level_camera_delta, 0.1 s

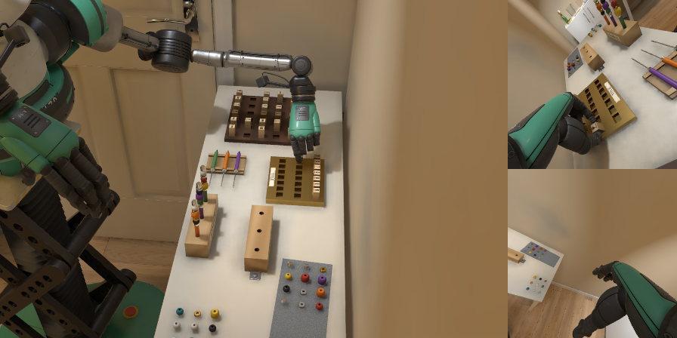R -256 557 591, -1 100 0, 95 1 -31, 96, tips 15 -12 123, 21 106 124, 4 106 125, -13 107 122, -28 104 102. L 112 993 1175, 10 99 -1, 9 0 100, 10, tips 15 -29 124, 15 -63 126, 7 -45 63, -10 -43 57, -22 -42 52. Base. Camera 1036, 0 66 75, 100 0 0

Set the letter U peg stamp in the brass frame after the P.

R500500500t500500500 L500491500500500500503t500502500i499497500m499501507r500503504l501502505 B500500500
